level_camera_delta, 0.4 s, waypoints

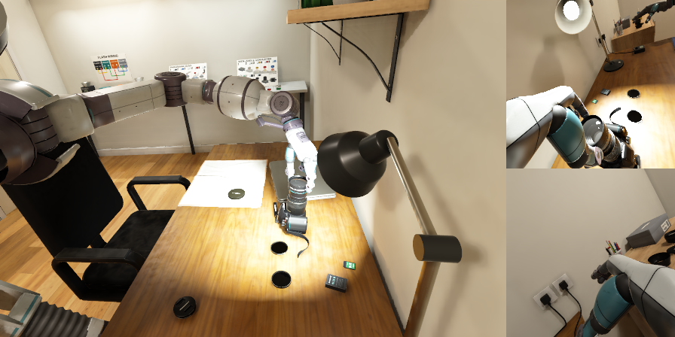R -94 431 -128, 83 35 43, 51 -17 -84, 119, tips 21 -14 152, 30 130 154, 6 130 155. L 110 448 722, -9 99 -6, -55 0 84, 40, tips 21 -17 153, 21 -99 154, 9 -56 78. Base. Camera 1348, -4 47 88, 100 9 0

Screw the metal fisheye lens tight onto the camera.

R500499500t500500500i500500500 L502496488506501503485t500485498i502517498m500500500 B500500500
